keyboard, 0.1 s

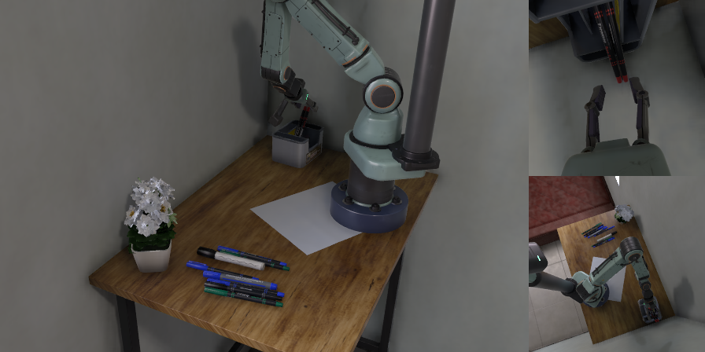R 117 525 1387, 34 60 73, -90 -3 44, 36. Camera 661, 1 47 88, 100 -2 0

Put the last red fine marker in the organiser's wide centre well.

> r10 s1
